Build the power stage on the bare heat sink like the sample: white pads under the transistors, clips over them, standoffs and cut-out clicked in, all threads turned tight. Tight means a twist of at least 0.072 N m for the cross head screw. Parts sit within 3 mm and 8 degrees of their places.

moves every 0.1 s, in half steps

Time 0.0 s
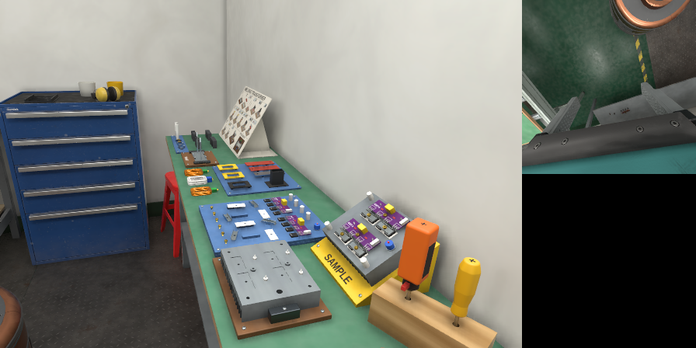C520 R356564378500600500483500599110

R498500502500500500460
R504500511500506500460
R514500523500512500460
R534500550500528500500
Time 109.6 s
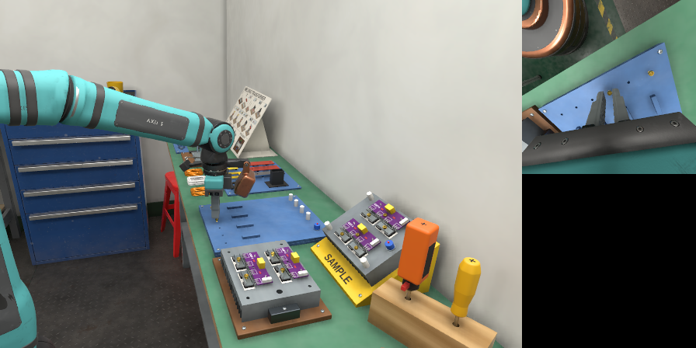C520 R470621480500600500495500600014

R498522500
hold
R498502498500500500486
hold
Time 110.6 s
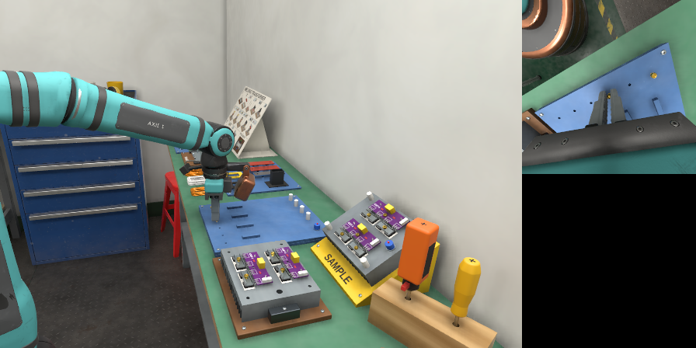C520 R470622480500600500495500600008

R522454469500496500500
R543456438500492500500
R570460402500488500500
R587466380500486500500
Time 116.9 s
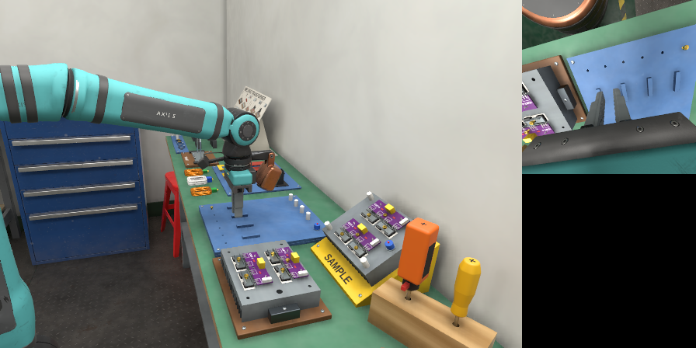C520 R484611468500600499470501595017

R400512649
R403514645
R411516633
R424520614502500501500
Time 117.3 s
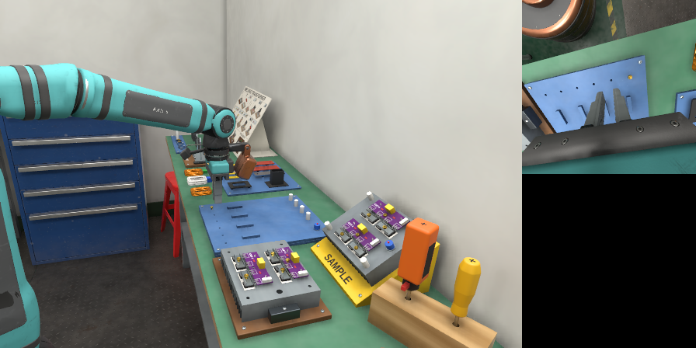C520 R468614492500600499470501595017

R448526576
R472530541
R489522513
hold
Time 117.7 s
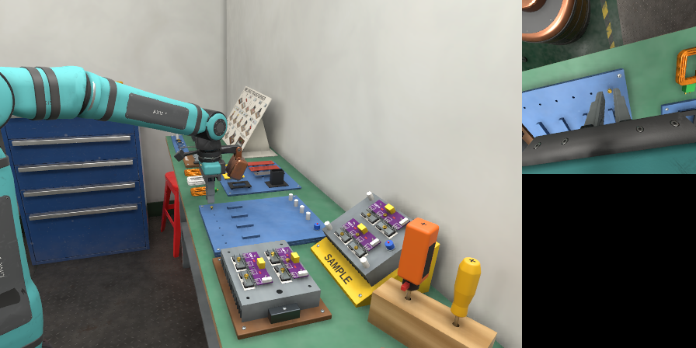C520 R463618499500600500470500595017

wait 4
R501498498
hold
hold
hold
R500514500
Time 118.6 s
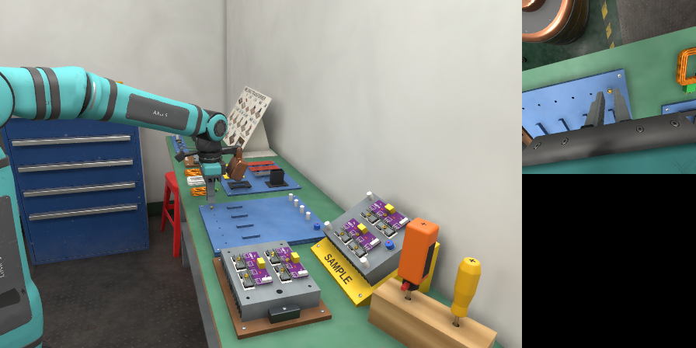C520 R463618499500600500470500595017

R500528500500498500500
R500532500
R498522499
hold
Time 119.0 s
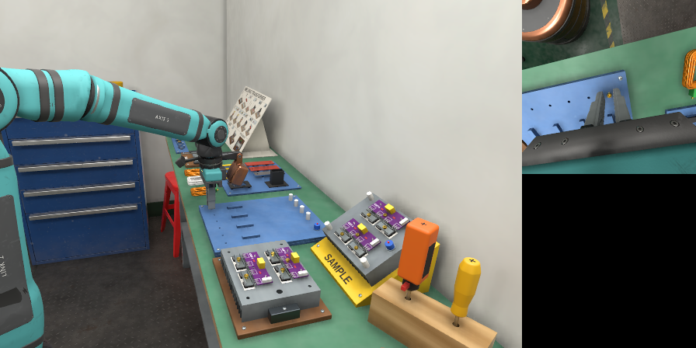C520 R464623499500600500469500595017

R499502497500500500483
hold
hold
R498498499
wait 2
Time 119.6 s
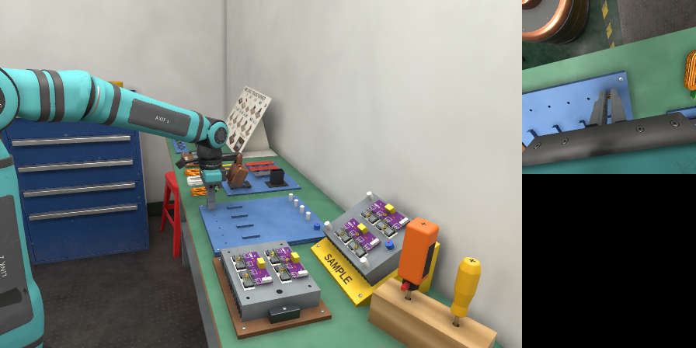C520 R463624499500600500469500595008

hold
R498482499
R501466492
R512454464
R526456427
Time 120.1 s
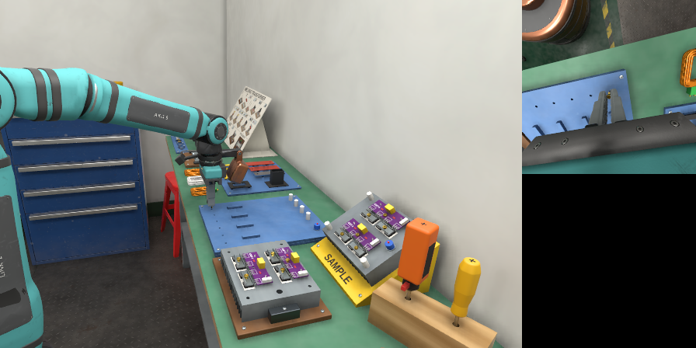C520 R464620498500600500469500595008

R544462386
R553470358
R560474343
R560476339
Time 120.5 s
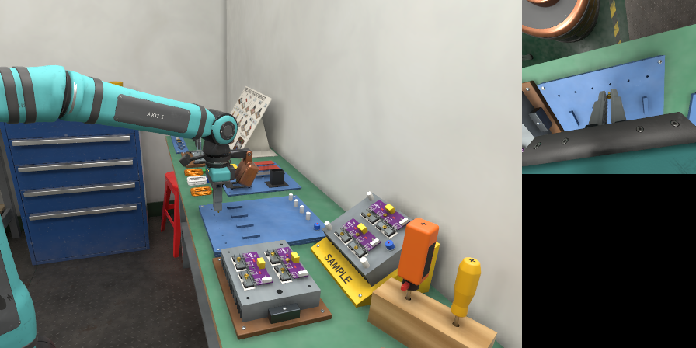C520 R472614476499600501469499595008

R561476339
R560478337
R562478337
R562476337
